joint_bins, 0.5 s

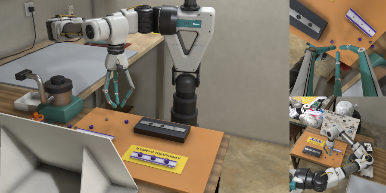R joints 90 58 -76 112 -88 100 -32, 455 -212 92, 0 0 -100, -7 -100 0, 15, tips 0 -14 199, 11 7 200, -12 7 199. Torso joints 302. Camera 1480 133 628, -88 -21 -42, -23 97 0

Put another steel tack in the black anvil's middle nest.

115 147 127 132 120 115 114 22 128 128 128 128 128 128 128 128 128 128
